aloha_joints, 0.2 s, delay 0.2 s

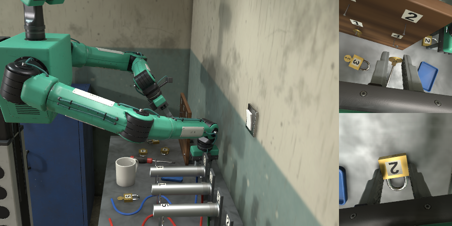R joints 72 8 -93 49 84 -73 -58, 722 -38 837, -2 7 -100, 98 18 -1, 39. L joints 75 34 -85 119 -138 90 -85, 586 94 1029, 58 2 -82, 17 -98 10, 21. Torso joints 712. Base. Camera 523 -1419 1622, 3 94 -35, 100 -2 4
[1.314, 0.587, -1.484, 2.070, -2.405, 1.574, -1.487, 0.19, 1.261, 0.135, -1.623, 0.863, 1.460, -1.266, -1.013, 0.36, 0.712, 0.000, 0.000, 0.000]

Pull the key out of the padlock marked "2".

[1.345, 0.574, -1.522, 2.006, -2.413, 1.531, -1.627, 0.00, 1.261, 0.135, -1.622, 0.863, 1.459, -1.267, -1.013, 0.53, 0.712, 0.000, 0.000, 0.000]
